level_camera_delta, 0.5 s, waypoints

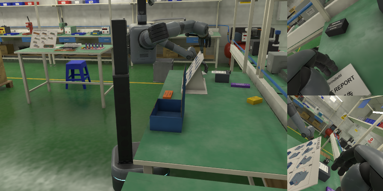R 387 285 1627, 16 93 33, 39 -37 84, 52, tips 17 12 123, 27 81 125, 6 81 125, -16 81 121. L 530 614 2243, 2 100 -1, -98 1 -18, 77, tips 17 2 123, 28 -92 125, 6 -93 124, -17 -94 121. Base. Camera 1413, -1 35 94, 100 2 0

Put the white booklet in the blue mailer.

R500500500500500500499t501500500i500500500m500500500r500500500 L500500500500500499489t500496500i500504500m500506500r500508500 B500500500
